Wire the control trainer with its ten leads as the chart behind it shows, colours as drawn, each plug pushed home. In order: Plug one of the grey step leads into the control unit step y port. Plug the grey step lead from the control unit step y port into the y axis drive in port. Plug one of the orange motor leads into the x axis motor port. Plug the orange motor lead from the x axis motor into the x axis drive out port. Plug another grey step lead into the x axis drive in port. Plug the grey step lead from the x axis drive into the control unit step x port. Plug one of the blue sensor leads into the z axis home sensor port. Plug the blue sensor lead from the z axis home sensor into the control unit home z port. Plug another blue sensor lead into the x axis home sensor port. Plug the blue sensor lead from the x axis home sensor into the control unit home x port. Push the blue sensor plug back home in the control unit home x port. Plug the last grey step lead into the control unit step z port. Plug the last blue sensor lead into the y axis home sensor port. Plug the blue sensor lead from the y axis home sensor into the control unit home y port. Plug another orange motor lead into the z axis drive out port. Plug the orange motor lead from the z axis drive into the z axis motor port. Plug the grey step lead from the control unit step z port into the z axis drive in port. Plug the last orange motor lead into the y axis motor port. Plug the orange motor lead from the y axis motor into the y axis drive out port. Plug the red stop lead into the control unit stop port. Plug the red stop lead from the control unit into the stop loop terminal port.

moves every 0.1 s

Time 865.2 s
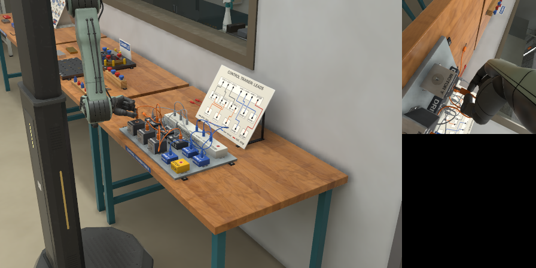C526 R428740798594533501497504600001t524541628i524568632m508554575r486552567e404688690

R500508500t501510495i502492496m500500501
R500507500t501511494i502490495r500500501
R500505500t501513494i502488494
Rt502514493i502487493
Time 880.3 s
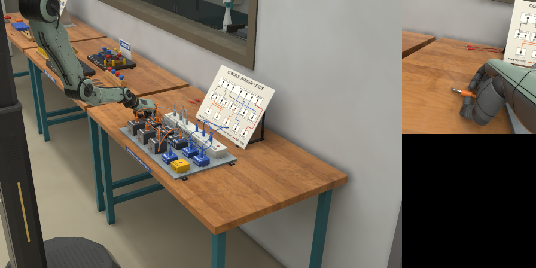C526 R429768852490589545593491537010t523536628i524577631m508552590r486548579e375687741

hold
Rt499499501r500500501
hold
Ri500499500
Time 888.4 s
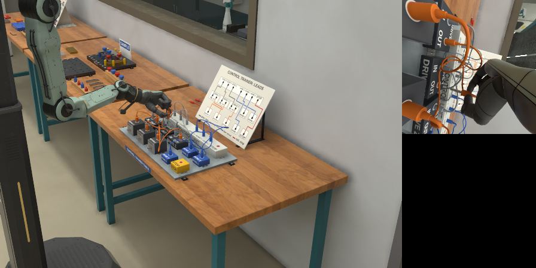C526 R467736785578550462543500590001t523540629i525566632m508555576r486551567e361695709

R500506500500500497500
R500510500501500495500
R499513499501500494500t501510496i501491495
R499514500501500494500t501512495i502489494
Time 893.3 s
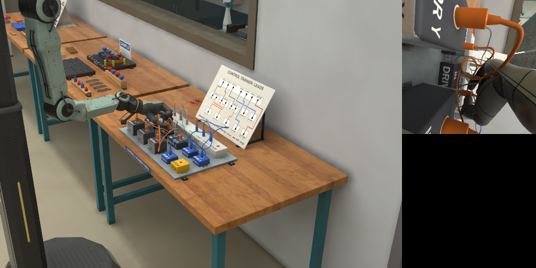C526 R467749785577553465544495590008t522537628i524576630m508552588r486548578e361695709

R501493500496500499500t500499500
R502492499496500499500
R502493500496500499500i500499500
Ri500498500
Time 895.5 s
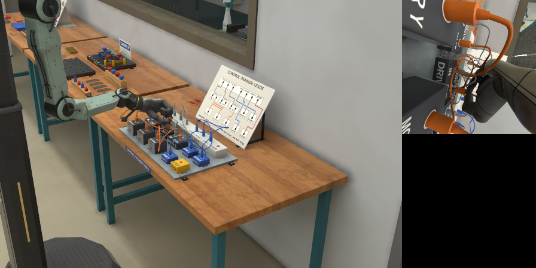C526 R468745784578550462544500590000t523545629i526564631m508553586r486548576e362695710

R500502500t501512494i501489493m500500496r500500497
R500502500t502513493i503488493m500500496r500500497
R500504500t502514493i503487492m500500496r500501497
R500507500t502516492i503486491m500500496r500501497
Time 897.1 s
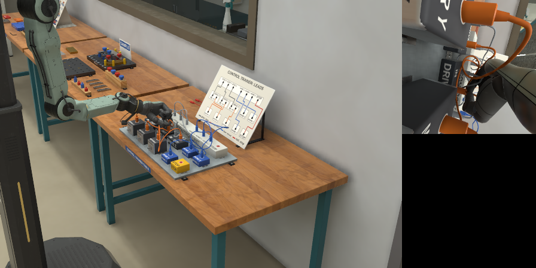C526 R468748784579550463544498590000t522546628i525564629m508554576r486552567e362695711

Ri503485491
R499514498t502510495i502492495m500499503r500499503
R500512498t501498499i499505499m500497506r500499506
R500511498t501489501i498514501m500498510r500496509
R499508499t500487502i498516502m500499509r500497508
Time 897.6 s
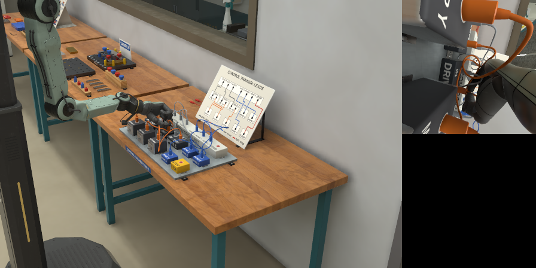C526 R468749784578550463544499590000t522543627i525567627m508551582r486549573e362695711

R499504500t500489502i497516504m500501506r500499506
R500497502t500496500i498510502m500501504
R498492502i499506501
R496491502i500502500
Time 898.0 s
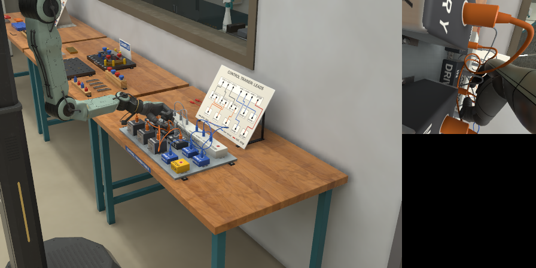C526 R467749784578550462544500590016t522533629i522584631m508552589r486548579e362695710

R495489503t500503499i501495498m500500499r500500499
R494485504t500501500i500498499m499500500r500500501
R492480505i501496500r500500501
R491474504t500501500i500498500m500500499r500500499
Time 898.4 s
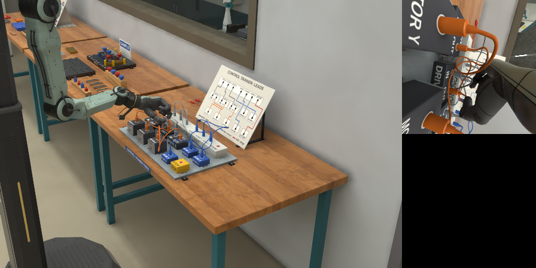C526 R464742786578550462544500590013t523534628i523581630m507552589r486548580e361695709

R491468504t500506498i501494498m501500496r500500496
R492463504t500498500i499500500m500500501r501500500
R494460504500500501500t500497501i500501501m500500502r500500502
R495459505502501503500
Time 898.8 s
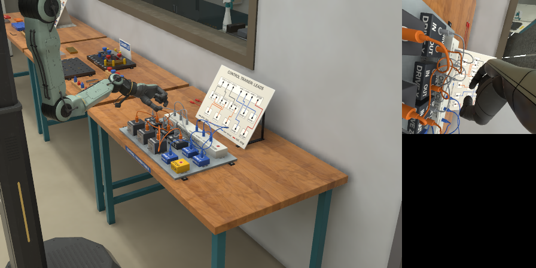C526 R461726788578550463543500590012t523534628i523579630m508552589r487548579e360695708

R495460508504501504500
R495463511505501507500
R494468513507502510500
R494475515509503511500
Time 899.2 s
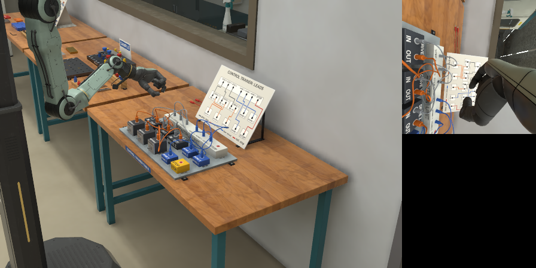C526 R458710792571561466545497589013t523533629i523579631m508552589r486549580e362695713

R494483516510503512500
R495488514509502512500
R496491511507501510500
R497495507505501506500
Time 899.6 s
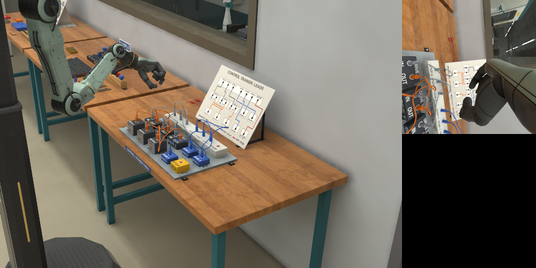C526 R454705799559576473548494587013t523533629i523579631m508552589r486549580e367694719

R498497505503501504500
hold
hold
hold
hold
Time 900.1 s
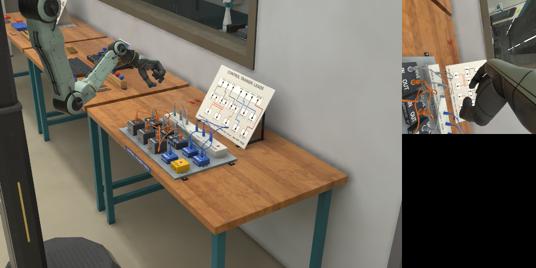C526 R454704800556579474549493587013t523533629i523579631m508552589r486549580e368693720

B505500500
B514500500
B523500500
B532500500
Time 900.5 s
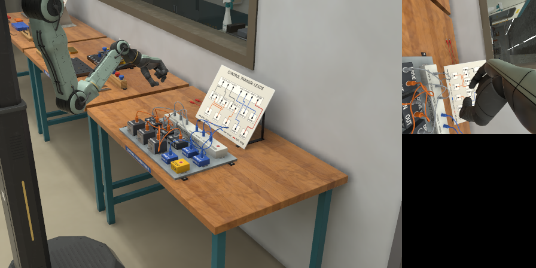C526 R458704803556579475549493587013t523533629i523579631m508552589r486549580e372693723

B540500500
B547500501
B552500501
B557500501
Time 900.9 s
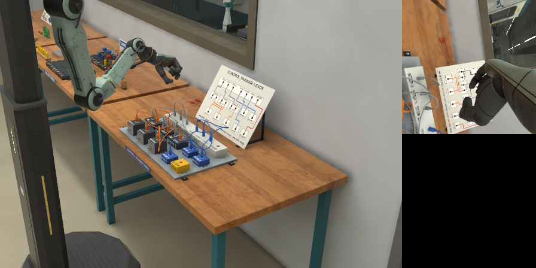C526 R475704814556579475549493587013t523533629i523579631m508552589r486549580e389693734

B559500500
B559500500
B559500501
B557500501
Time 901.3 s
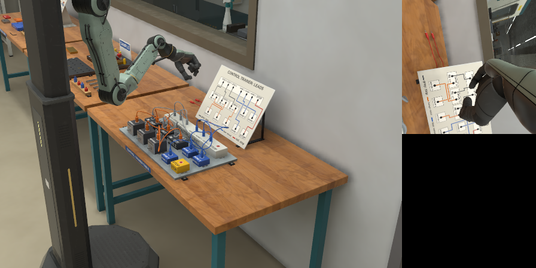C526 R495704826556579475549493587013t523533629i523579631m508552589r486549580e411693748

B553500500
B547500500
B540500500
B533500500
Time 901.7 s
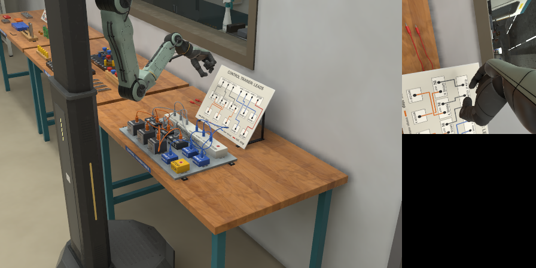C526 R515705839556579474549494587013t523533629i523579631m508552589r486549580e429693759

B525500501
B515500501
hold
hold
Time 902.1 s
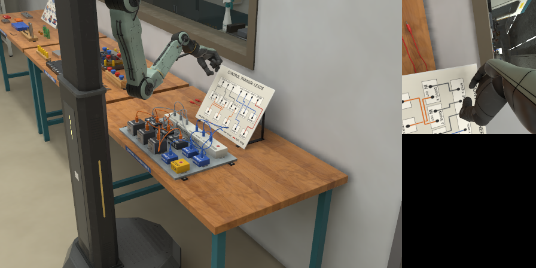C526 R521705844556579475549494587013t523533629i523579631m508552589r486549580e435693763

R498498499 B500500500
R499498502501500501500
R500498505502500502500
R498496509503501505500
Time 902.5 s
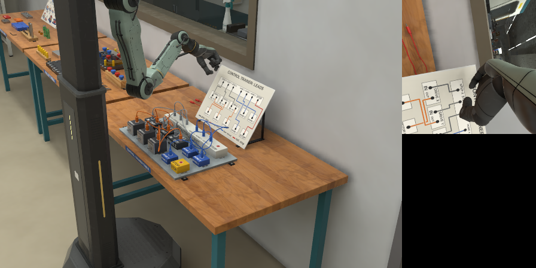C526 R521704844555580476549493587013t523533629i523579631m508552589r486549580e436693764

R494494512505501507500
R491494517508501509500
R491497520510502512500
R492500523510502514500
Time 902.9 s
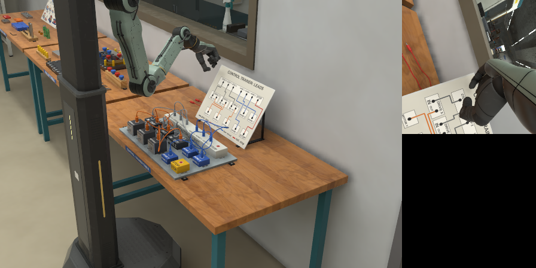C526 R517702852543589484552490585013t523533629i523579631m508552589r486549580e439692769

R491504523510502514500
R490506523511502514500
R490507523512502513500
R490509523511502513500
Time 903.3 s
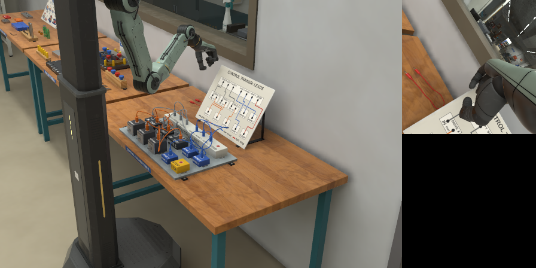C526 R511705863523597498557489582013t523533629i523579631m508552589r486549580e442690773

R490513523511502514500
R490516524512502514500
R490519524512502513500
R490523523511502513500
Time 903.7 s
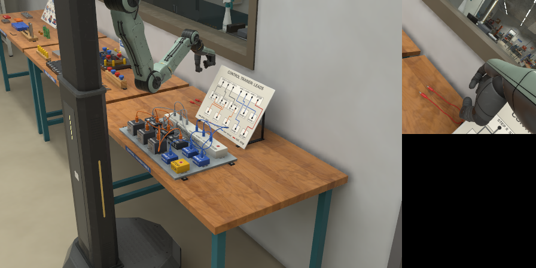C526 R506712874502599513562489578013t523533629i523579631m508552589r486549580e444690774

R490527522511502513500
R491533521512502513500
R492538520511502513500
R492543518510502512500
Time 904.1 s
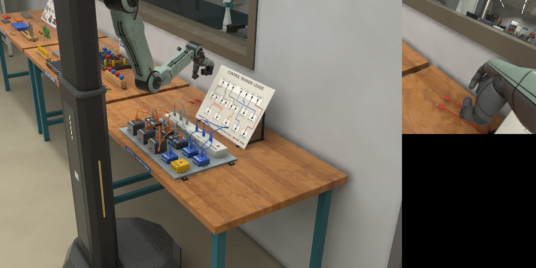C526 R501726884482594528566490574013t523533629i523579631m508552589r486549580e445690774

R493546515510502510500
R494549511508502508500
R496548508506501506500
R498542505504501504500
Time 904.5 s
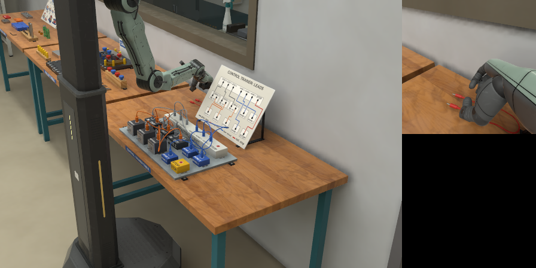C526 R497746891470587539569492572013t523533629i523579631m508552589r486549580e446689775

R499534503503501502500
R499523501
R499514500
R500507500
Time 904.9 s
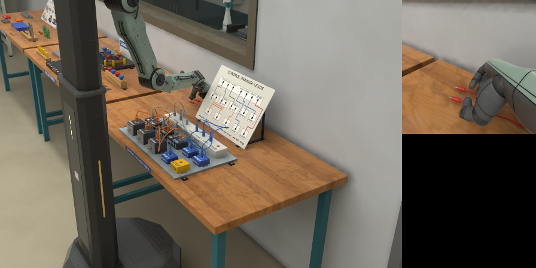C526 R497757892468585541570491571013t523533629i523579631m508552589r486549580e448688778

hold
hold
R500500500
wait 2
R498503502t500504500i500497500
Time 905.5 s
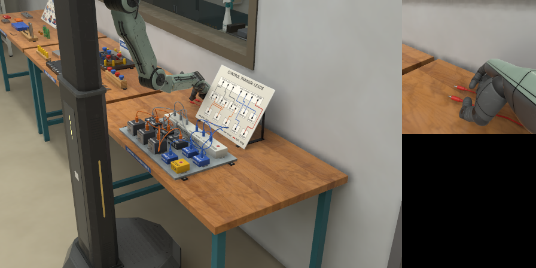C526 R497758892469586541570491571013t523533629i523579631m508552589r486549580e448688778

R496506505t500502499i500498499
R493510508t500506498i501494498m500500497r500500497
R491514510t500501500i500498500m500501500r501500500
R491515509500501500500t500501500i500498500r501500500
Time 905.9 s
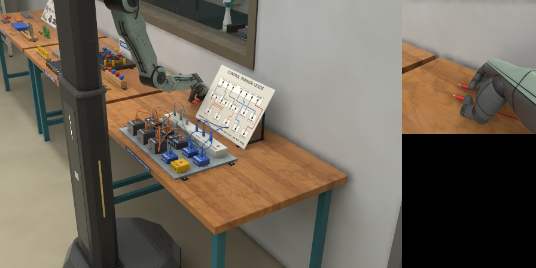C526 R494762895469586541569491571006t523538628i524575629m508552588r487549578e449686781

R493513508t500505498i501495498m500500498r500500498
R495511505t500500501i500501501m500500501r499500501
R498509502
R499507500m500500502r500500502
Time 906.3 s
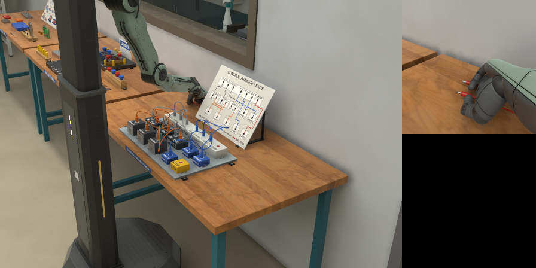C526 R492767897469586541570491571006t523539628i524575630m508553589r486548579e450685785

R498506498
R497505497
R497505497
R498505499499500501500
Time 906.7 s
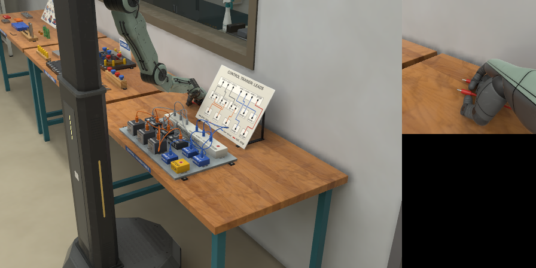C526 R491768897470585542570490571007t523538629i524576631m508553590r487549580e449685785

Ri499500500
Rt499499500
Rt499499500
hold
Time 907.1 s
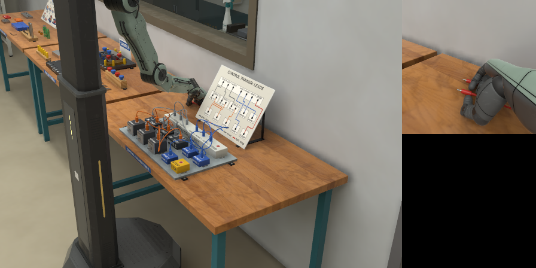C526 R491768897470585542570490571007t522537629i524575630m508553589r487549580e449685785

Rt500502500i500498500
Rt500504500i501496500
hold
Ri500496501
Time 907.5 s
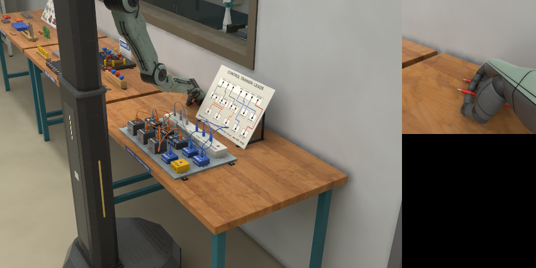C526 R491768896469585542570491571002t523541628i525572630m508553589r487549580e449685785

Rt499502501i499501501
hold
Rt499502501
Rt499503501
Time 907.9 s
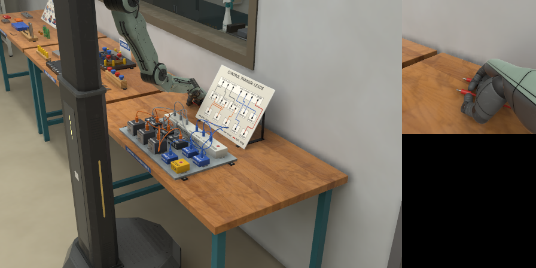C526 R491769896469586541570491571001t524543628i524573631m508553589r487549580e450685785

hold
Rt498503501
hold
Rt498499500i500498499
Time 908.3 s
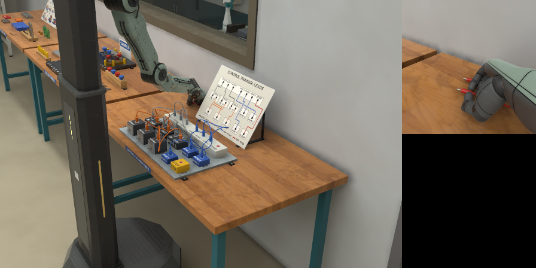C526 R491769897469586541570491571000t524546628i524573631m508553589r487549580e450685785

Rt499500499i501495498m500500496r500500497
Rr500500496
Rt499501500m500500496
Rm500500496r500500497
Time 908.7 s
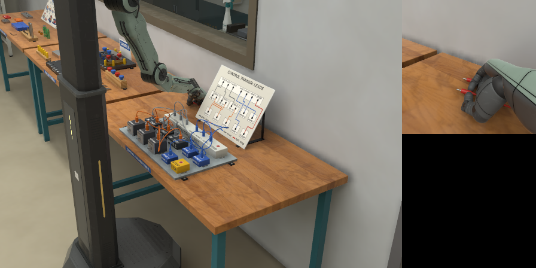C526 R491769897469586541570491571000t524545627i524571630m508553585r487549576e450684785

Rm500500496r500500497
Rm500500496r500500497
Rm500500496r500501497
R499501499t499504498i500496498m500501497r500501497
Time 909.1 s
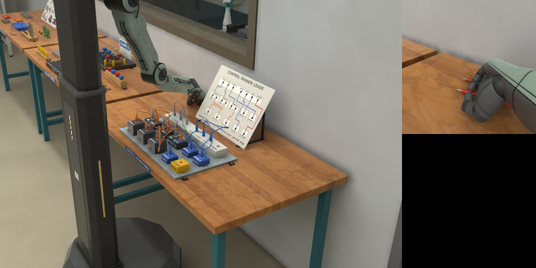C526 R491769897469586541570491571000t524545628i524571630m508553580r487549572e450684785

R499500499t500508496i501492496
R500498499t500509496i502491496m500501498r500501498
R500495500r500501498
R500493500t500506498i501495498m500500498r500501498
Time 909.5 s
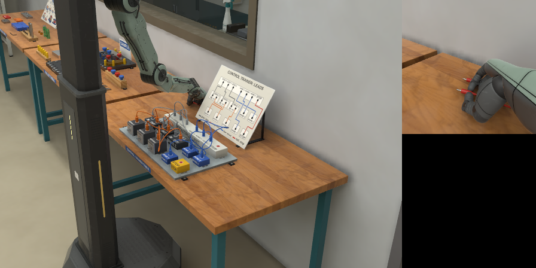C526 R491768896469586541570492571000t523546628i525570630m508554577r487550569e449685784

R500491500t500504498i500497498r500501498
R500490500m500500499
R500489500i500497499
R500491500i501496499
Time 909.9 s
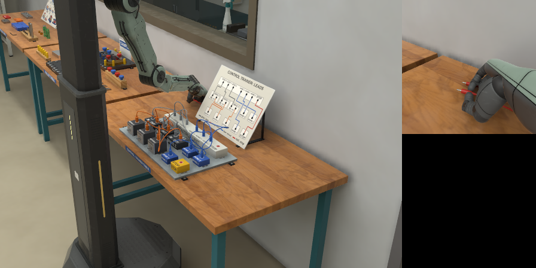C526 R491764896469586541570491571000t523546628i524570630m508554576r487551568e448686782

R500493500
R500495500
R500497500
R500499500
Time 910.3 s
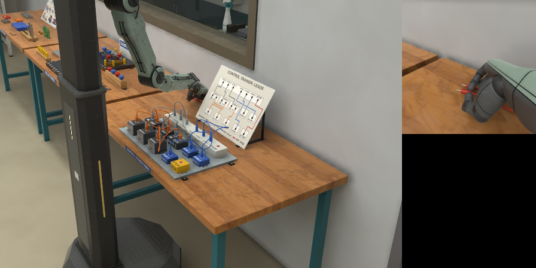C526 R491761896469586541570491571000t523546628i525570631m508554576r487551568e447687781

hold
hold
R499497500501500500500
R499493500502500499500
R498487501503499498500
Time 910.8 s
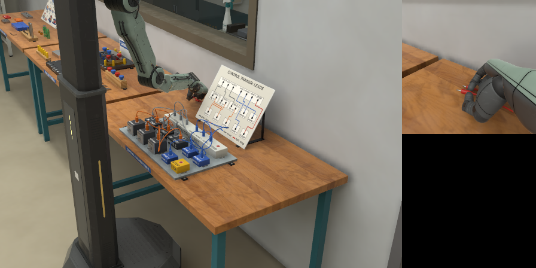C526 R491760897469585543570490571000t523546628i525570631m508554576r487551568e446687780

R498482502504499497500
R497475504505499497500
R496469505505498496500
R495462507506496495500t501505498
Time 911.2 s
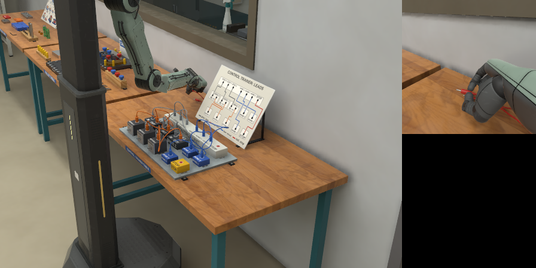C526 R490749898473584548568481571000t523546628i525570631m508554576r487551568e443689776

R495457509507496495500t501506497i500495498
R496453511506495495500t502507496i501494497
R496449513505494494500t502508496i501493497
R497447513505494494500t501509495i501492496
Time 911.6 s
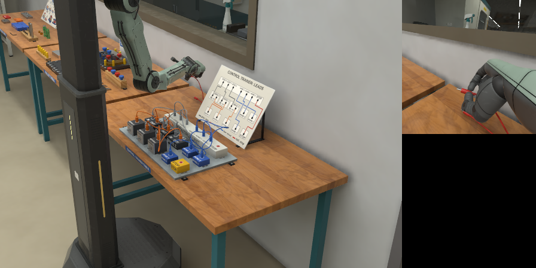C526 R488728903477581553560469574000t524546628i524570631m508554576r487551568e442690775

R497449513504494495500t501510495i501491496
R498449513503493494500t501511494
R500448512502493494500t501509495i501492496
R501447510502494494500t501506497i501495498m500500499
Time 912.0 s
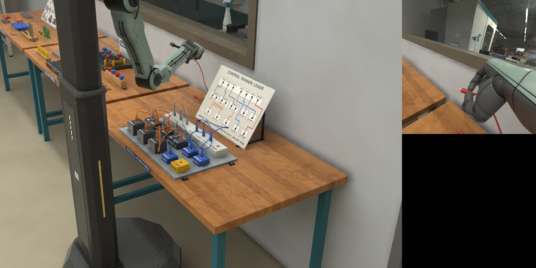C526 R487705909479581555550460577000t524546628i524570631m508554576r487551568e445688780

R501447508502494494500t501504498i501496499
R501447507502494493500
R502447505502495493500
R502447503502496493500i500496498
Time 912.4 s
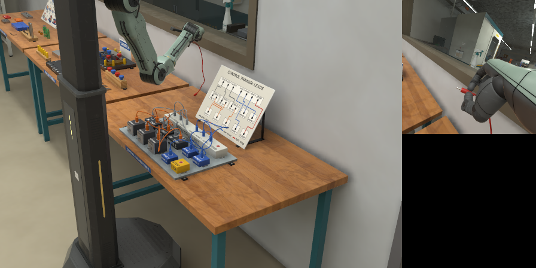C526 R488682912483581556539453580000t524546628i525570631m508554575r487551568e449684787

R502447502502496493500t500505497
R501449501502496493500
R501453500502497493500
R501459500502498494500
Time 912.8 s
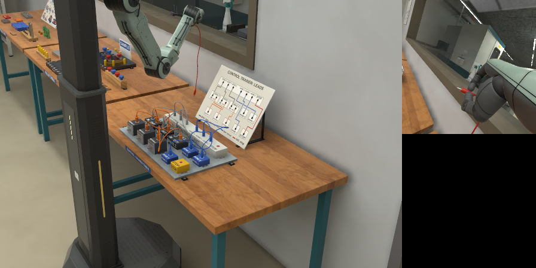C526 R489660912490581558529447580000t524546628i524570631m508554575r487551568e454679794

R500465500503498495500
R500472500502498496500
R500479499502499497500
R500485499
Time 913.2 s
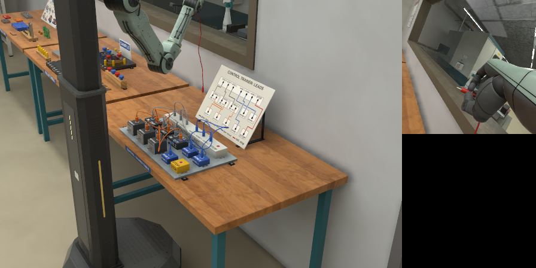C526 R489647912493580560524443578000t524546628i524570631m508554575r487551568e456676798

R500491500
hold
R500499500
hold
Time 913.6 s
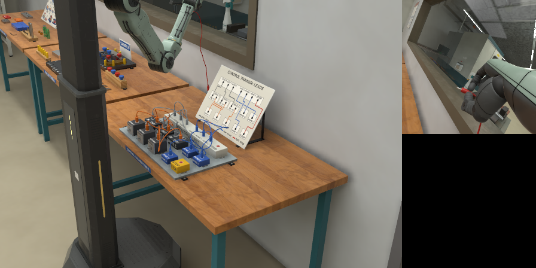C526 R489644912494579561524442578000t524546628i524570631m508554575r487551568e457675799

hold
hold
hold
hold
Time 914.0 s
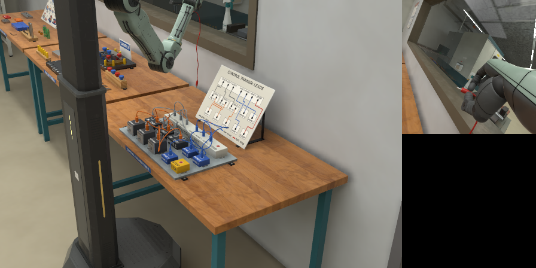C526 R489644912494579561524442578000t524546628i524570631m508554575r487551568e457675799

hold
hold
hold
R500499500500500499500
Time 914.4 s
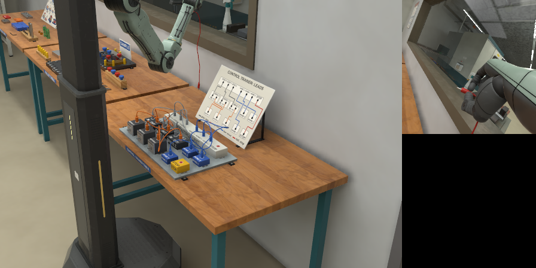C526 R489644912494579561524442578000t524546628i524570631m508554575r487551568e457675799

hold
hold
hold
hold
